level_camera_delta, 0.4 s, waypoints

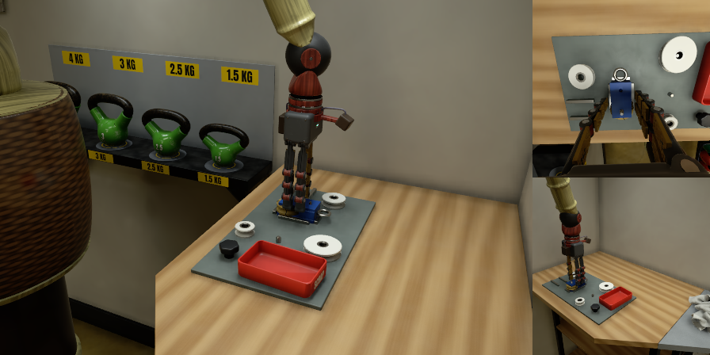R 76 396 846, -1 100 0, -39 0 -92, 55. Base. Camera 1303, 1 39 92, 100 -2 0

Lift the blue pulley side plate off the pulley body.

R501500500500500500460 B500500500
